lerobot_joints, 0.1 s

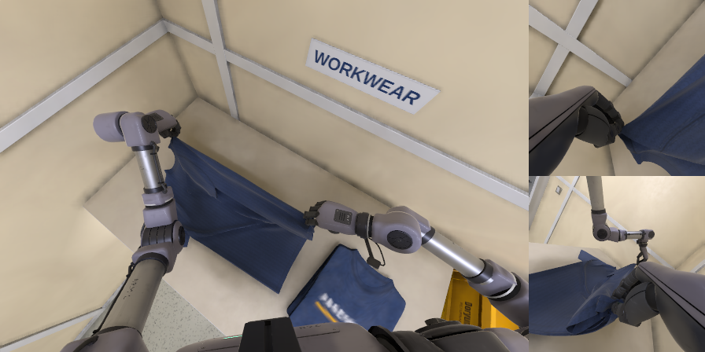R joints -32 66 135 -91 34 133, 264 -160 194, 15 31 -94, 39 85 34, 0, tips 12 46 121, 21 56 126, 5 58 126, -11 48 122, -29 50 109. L joints 35 8 92 21 -89 -40, 638 296 196, 17 20 -97, -77 64 0, 0, tips 15 -52 119, 21 -57 124, 5 -55 124, -11 -53 121, -30 -54 109. Torso joints 555. Base. Camera 216 -6 763, 36 -4 -93, -11 -99 0
{"right_j1.pos": -32.1, "right_j2.pos": 65.8, "right_j3.pos": 135.2, "right_j4.pos": -91.0, "right_j5.pos": 34.2, "right_j6.pos": 133.2, "right_grip.pos": 0, "right_thumb_x.pos": 12.3, "right_thumb_y.pos": 46.1, "right_thumb_z.pos": 121.3, "right_index_x.pos": 21.2, "right_index_y.pos": 55.5, "right_index_z.pos": 125.8, "right_middle_x.pos": 5.0, "right_middle_y.pos": 57.9, "right_middle_z.pos": 126.4, "right_ring_x.pos": -10.9, "right_ring_y.pos": 48.3, "right_ring_z.pos": 121.5, "right_little_x.pos": -28.6, "right_little_y.pos": 49.5, "right_little_z.pos": 109.3, "left_j1.pos": 35.2, "left_j2.pos": 8.1, "left_j3.pos": 91.9, "left_j4.pos": 21.2, "left_j5.pos": -89.4, "left_j6.pos": -40.2, "left_grip.pos": 0, "left_thumb_x.pos": 14.8, "left_thumb_y.pos": -52.2, "left_thumb_z.pos": 119.5, "left_index_x.pos": 21.3, "left_index_y.pos": -57.1, "left_index_z.pos": 124.3, "left_middle_x.pos": 5.0, "left_middle_y.pos": -55.3, "left_middle_z.pos": 123.8, "left_ring_x.pos": -11.3, "left_ring_y.pos": -53.1, "left_ring_z.pos": 121.1, "left_little_x.pos": -29.6, "left_little_y.pos": -54.3, "left_little_z.pos": 109.5, "t1.pos": 555.5, "forward.pos": 0.0, "left.pos": 0.0, "turn_left.pos": 0.0}

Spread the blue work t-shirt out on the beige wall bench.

{"right_j1.pos": -31.8, "right_j2.pos": 64.6, "right_j3.pos": 134.3, "right_j4.pos": -90.7, "right_j5.pos": 35.0, "right_j6.pos": 132.1, "right_grip.pos": 0, "right_thumb_x.pos": 20.7, "right_thumb_y.pos": 80.3, "right_thumb_z.pos": 99.4, "right_index_x.pos": 19.2, "right_index_y.pos": 29.6, "right_index_z.pos": 112.6, "right_middle_x.pos": 5.0, "right_middle_y.pos": 42.3, "right_middle_z.pos": 118.5, "right_ring_x.pos": -10.9, "right_ring_y.pos": 48.1, "right_ring_z.pos": 121.4, "right_little_x.pos": -28.8, "right_little_y.pos": 49.5, "right_little_z.pos": 109.3, "left_j1.pos": 35.4, "left_j2.pos": 7.6, "left_j3.pos": 91.0, "left_j4.pos": 20.7, "left_j5.pos": -88.6, "left_j6.pos": -40.5, "left_grip.pos": 0, "left_thumb_x.pos": 21.3, "left_thumb_y.pos": -79.1, "left_thumb_z.pos": 101.2, "left_index_x.pos": 19.4, "left_index_y.pos": -37.2, "left_index_z.pos": 115.1, "left_middle_x.pos": 5.0, "left_middle_y.pos": -46.1, "left_middle_z.pos": 119.3, "left_ring_x.pos": -11.4, "left_ring_y.pos": -53.0, "left_ring_z.pos": 121.2, "left_little_x.pos": -30.2, "left_little_y.pos": -55.1, "left_little_z.pos": 109.5, "t1.pos": 555.3, "forward.pos": 0.0, "left.pos": 0.0, "turn_left.pos": 0.0}
